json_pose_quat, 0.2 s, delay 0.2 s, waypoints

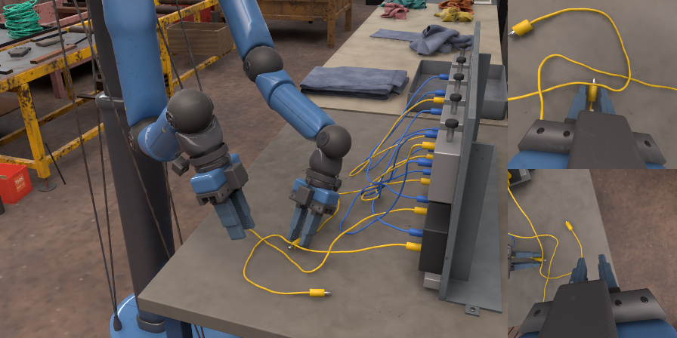R 408 -441 172, 38 -3 -93, -9 -100 0, 24. L 450 -228 19, -21 -44 -88, -90 43 0, 24. Base. Camera 732 -1136 681, -35 82 -46, 93 37 -4
{"right": {"position": [0.408, -0.441, 0.172], "rotation": [0.008, 0.980, -0.042, 0.192], "gripper": 0.024}, "left": {"position": [0.450, -0.228, 0.019], "rotation": [0.211, 0.517, -0.819, 0.134], "gripper": 0.024}, "base": [0.000, 0.000, 0.000]}

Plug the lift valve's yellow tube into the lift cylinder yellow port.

{"right": {"position": [0.409, -0.440, 0.172], "rotation": [0.008, 0.980, -0.041, 0.195]}, "left": {"rotation": [0.209, 0.514, -0.821, 0.133], "gripper": 0.000}, "base": [0.000, 0.000, -0.001]}
